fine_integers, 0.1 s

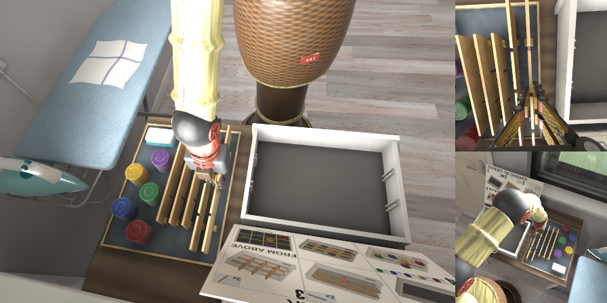R 498 -369 81, 0 0 -100, 39 92 0, 5. Camera 773 -332 728, -49 1 -87, 22 97 -11
49771,-36938,8150,-6279,-30769,-34,534

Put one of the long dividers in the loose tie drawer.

49822,-36653,12533,-6481,-30715,10,0
